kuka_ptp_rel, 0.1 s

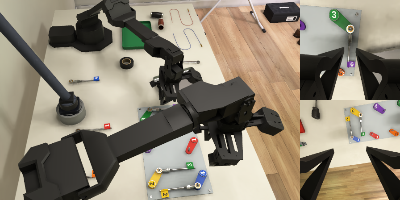R joints 18 0 84 3 97 24, 392 -349 255, -4 3 -100, 9 100 3, 66. L joints 58 52 38 7 93 59, 337 -17 59, -14 0 -99, -1 100 0, 24. Camera 204 -652 801, 9 65 -75, 99 -12 1

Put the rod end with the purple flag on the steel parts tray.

L: PTP_REL {A1 0.04, A2 0.21, A3 0.07, A4 0.02, A5 -0.16, A6 -0.05}
